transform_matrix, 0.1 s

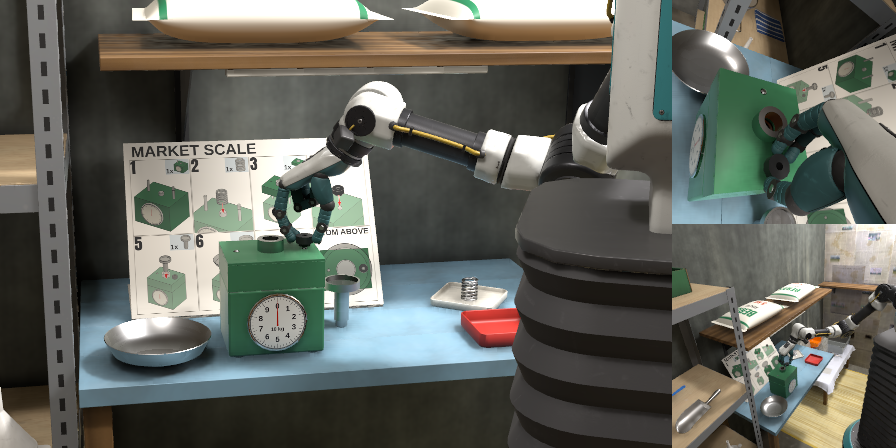R 520 -425 172, 0 -1 -100, 100 -4 0, 23, tips 16 27 124, 24 65 125, 5 64 125, -10 41 57, -22 41 51. Base. Camera 62 1148 620, 24 -94 -26, -97 -25 1
matrix: 0.036 0.999 0.000 0.520 0.999 -0.036 -0.006 -0.425 -0.006 0.000 -1.000 0.172; gripper: 0.023; thumb: 0.016 0.027 0.124; index: 0.024 0.065 0.125; middle: 0.005 0.064 0.125; ring: -0.010 0.041 0.057; little: -0.022 0.041 0.051
base: 0.000 0.000 0.000

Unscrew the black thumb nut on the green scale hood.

matrix: 0.302 0.953 -0.005 0.519 0.953 -0.302 0.006 -0.425 0.004 -0.007 -1.000 0.171; gripper: 0.030; thumb: 0.016 0.023 0.124; index: 0.023 0.069 0.125; middle: 0.005 0.069 0.125; ring: -0.010 0.041 0.059; little: -0.022 0.040 0.053
